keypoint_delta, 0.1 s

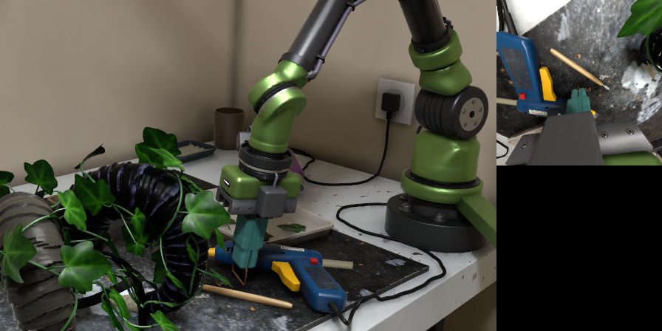R 15 400 912, -14 99 6, -89 -10 -45, 2. Camera 1194, 1 29 96, 100 -5 0

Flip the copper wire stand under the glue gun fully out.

R497500498491498497497498506
